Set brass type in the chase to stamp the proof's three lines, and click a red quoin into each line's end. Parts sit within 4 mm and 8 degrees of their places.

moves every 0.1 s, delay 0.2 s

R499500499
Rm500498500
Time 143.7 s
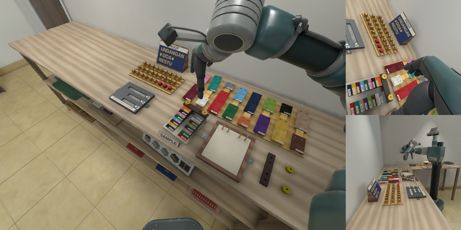C551 R519569339500600500495500600096t515488623i521606624m504606625r487607622l472604602e598546299

Ri498500500m500481499r500489501l500498501
Ri496500500m500456485r500458494l502476507
Ri495500500m502444462r502436467l506446496
Rm502457456r503448447l507438468
Ri498500500m502481468r502476454l504461454
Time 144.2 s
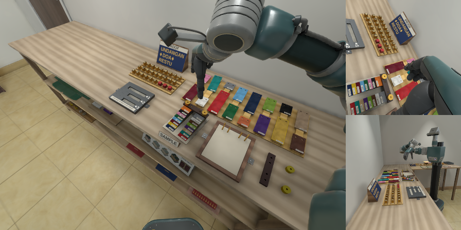C551 R519569339500600500495500600087t515488623i518605624m504574618r487579621l473591608e598546298

Rm501495486r501496475l502487462
Rm500499494r500500493l500501483
Rm500500495
R499497499r500500498l501500498
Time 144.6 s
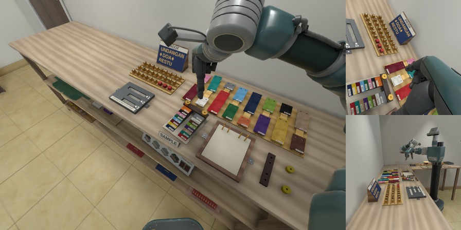C551 R519569339500600500495500600072t515488623i516605624m506543578r490540568l478539562e598546298

R499491499e501493499
R499483498e501485499
R499477498e501479499
R498474499e500477500
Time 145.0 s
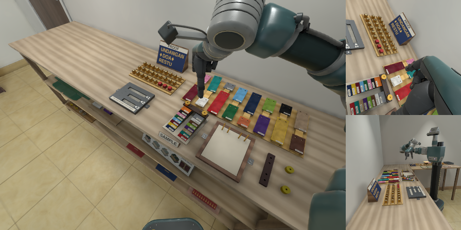C551 R519568339500600500495500600072t515488623i516605624m506544574r490540566l479539560e598546298

R499475499e500477500
R499475499e501477499
R499477499e501479499
R499479499e501481499
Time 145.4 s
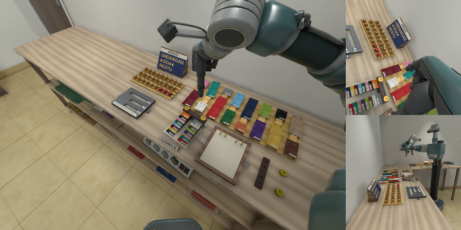C551 R519567339500600500495500600072t515488623i516605624m506544574r490540566l479539560e598547299

R499482499e501482499
R499480499e502480499
R499480499e502479499
R499483498e502481498
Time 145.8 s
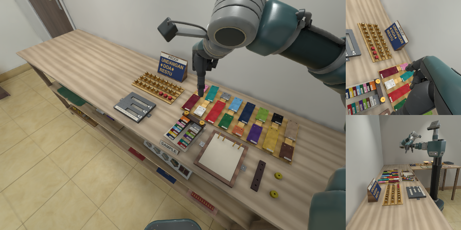C551 R519567339500600500495500600072t515488623i516605624m506544574r490540566l479539560e598546299

R499491498e502489498
hold
hold
hold
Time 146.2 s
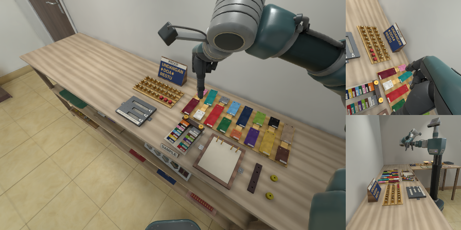C551 R519569339500600500495500600072t515488623i516605624m506544574r490540566l479539560e598546298

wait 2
B501502499
B502506497
R498499499 B504512494
B506519490
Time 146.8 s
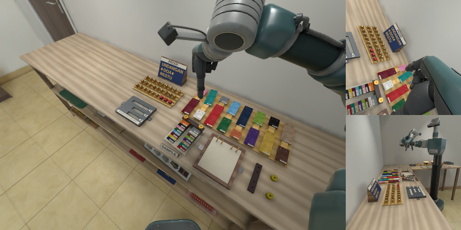C551 R519568339500600500495500600072t515488623i516605624m506544574r490540566l479539560e598546298

B508525487
B510531484
B512537481
B514542478
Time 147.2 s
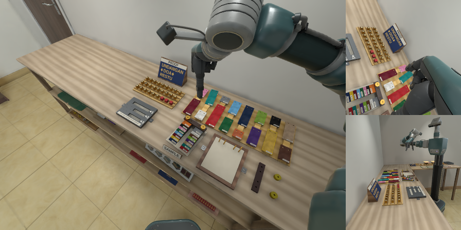C551 R518568339500600500495500600072t515488623i516605624m506544574r490540566l479539560e596545299

B516546475
B518551473
B519555470
B520559469
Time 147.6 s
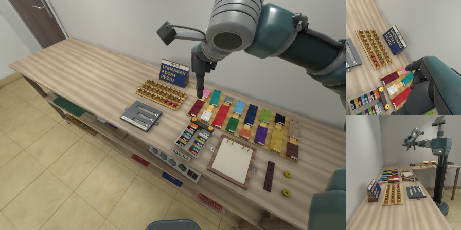C551 R518568339500600500495500600072t515488623i516605624m506544574r490540566l479539560e596545299

B521562467
B523565466
B524567464
B525569463
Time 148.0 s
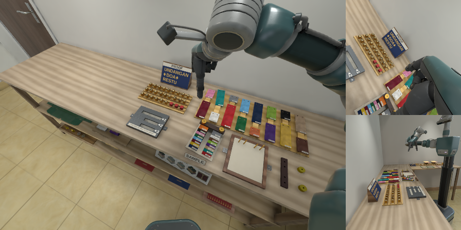C551 R519568339500600500495500600072t515488623i516605624m506544574r490540566l479539560e598545299

B525570462
B525571462
B525572462
B525571462
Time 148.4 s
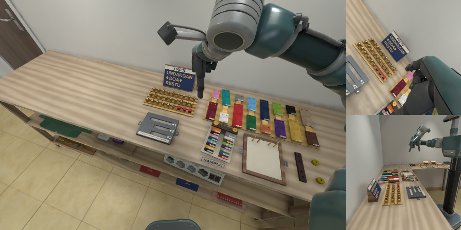C551 R519568340500600500495500600072t515488623i516605624m506544574r490540566l479539560e598545299

B525570463
B524568464
B523567465
B522564465
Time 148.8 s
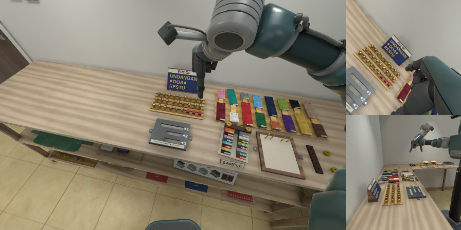C551 R519568339500600500495500600072t515488623i516605624m506544574r490540566l479539560e596546298

B521562467
B520558469
B519554472
B517549474
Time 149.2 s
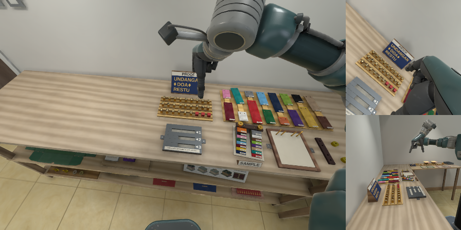C551 R519568339500600500495500600072t515488623i516605624m506544574r490540566l479539560e599546298

B515545476
B513540478
B512535481
B510529485
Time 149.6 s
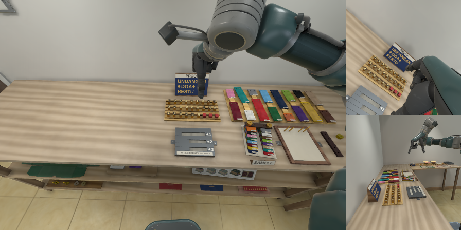C551 R519568339500600500495500600072t515488623i516605624m506544574r490540566l479539560e598546298

B508523488
B505517491
B503511494
hold
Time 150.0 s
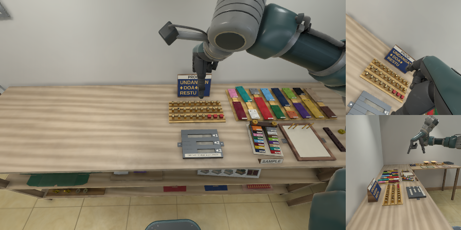C551 R519568339500600500495500600072t515488623i516605624m506544574r490540566l479539560e599546298

hold
hold
R499500499
R501503501501500500500
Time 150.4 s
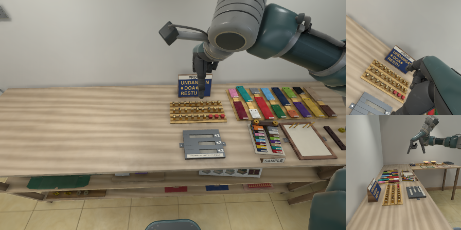C551 R519568339500600500495500600072t515488623i516605624m506544574r490540566l479539560e599546298

R508509503502500501500
R517516504503500503500
R525522505505501503500
R531526503506500502500
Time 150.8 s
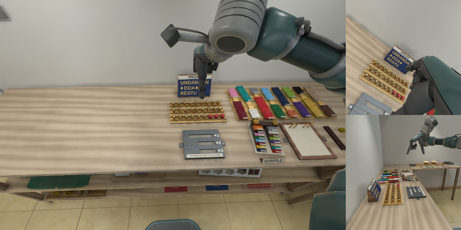C551 R522571340499600502495498600072t515488623i516605624m506544574r490540566l479539560e603549294

R534528501507500502500
R535528497507499501500
R533527492507498499500
R530523489507498498500
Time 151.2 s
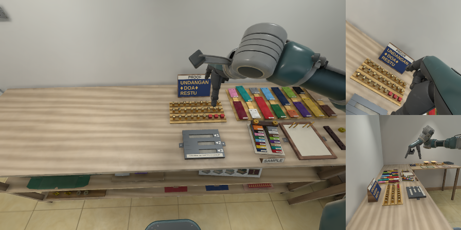C551 R535582343495599511495489599072t515488623i516605624m506544574r490540566l479539560e615556278

R525519488506498498500
R518514489504498498500
R511509492502498498500
R505504495
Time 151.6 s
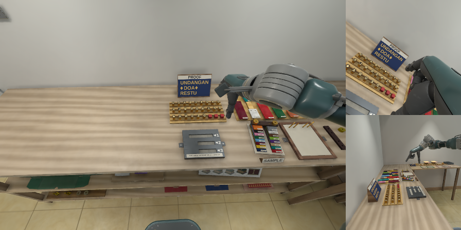C551 R547592339497598520492480598072t515488623i516605624m506544574r490540566l479539560e622557261

hold
hold
hold
hold
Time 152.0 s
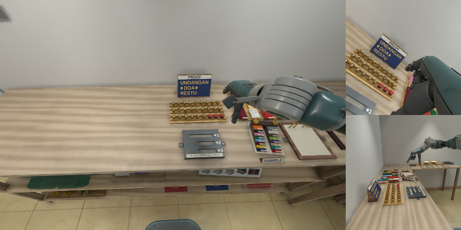C551 R550593338498598520490479597072t515488623i516605624m506544574r490540566l479539560e623556258

hold
R497498498
hold
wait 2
R500502502t500505501i499496501
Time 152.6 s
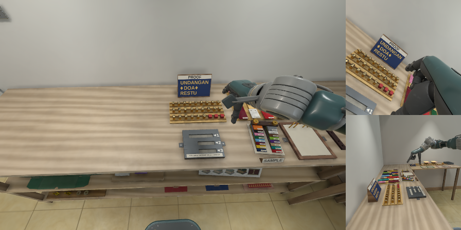C551 R549593338498598520490479597072t515488623i516605624m506544574r490540566l479539560e623556259

R502507507t500510501i499490501
R504514515499501500500t500511501i500489501
R506519522498501500500t500513500i500487500
R508521525497501499500t500512500i500487500
R508523526t500513500i500487500
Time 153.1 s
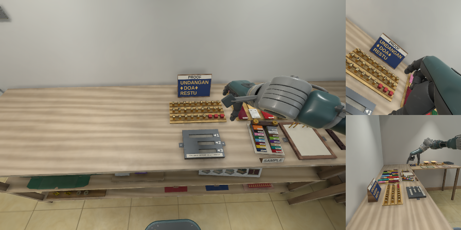C551 R551597343498598519491481598056t515498624i515595625m506544574r490540566l479539560e622558262

R508523526498501500500t500514500i500487500
R508523526498501500500t500513500i500488500
R508522526498501500500t500510500i500488500e494505514
R508523526498501500500t500509500i500490500
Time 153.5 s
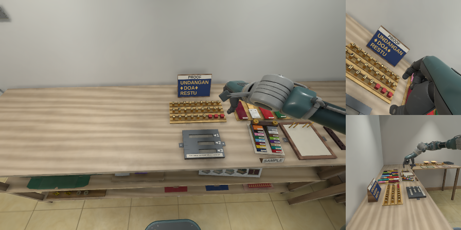C551 R554606352499599516492484598035t515512624i515580625m506544574r490540566l479539560e621561266

R509522526498501500500t500508500i500495500
R508523525498501500500t500502500i500497500
R508523526498501499500t500503500
R508523526498501499500t500505499i501492499m500500499r500501499l500500499
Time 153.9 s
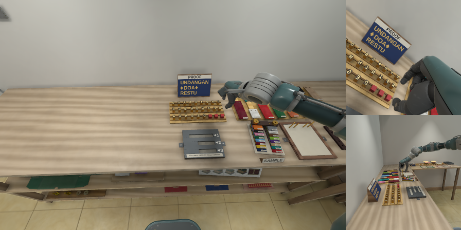C551 R558616364499599512493488599017t515524624i515568625m506543574r490540566l479539560e617563272

R508523526498501500500t500501500i500499500m501500500r500501500
R508522526498501500500t500506499i500494499m500500499r500500499
R509522526498501500500t500499500i499503500m500500501r500500501
R509523526498501500500
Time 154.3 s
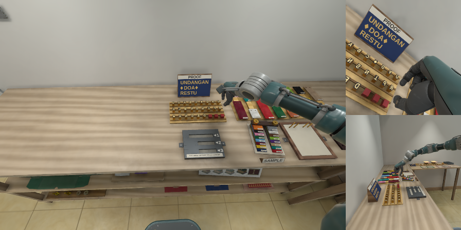C551 R562627376499600508494492600011t515528624i516564625m507543574r490540566l479539559e611569281

R508523526498501500500l500500501e482508521
R508523526498501499500e481507520
R507520524499501499500
R506518520499501500500
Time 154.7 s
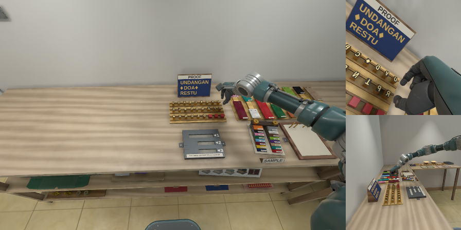C551 R566637388499600504496496600013t515527624i515566625m506544575r490540566l479539560e604572289

R505512514499501500500
R503507508
R500503503
hold
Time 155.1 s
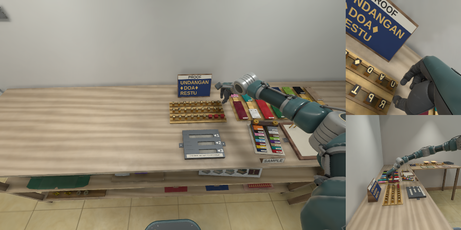C551 R569644396499600501497499600013t515527624i515566625m506544575r490540567l479539560e598575294

hold
hold
R497500500
R494502501500499499500
R493502501
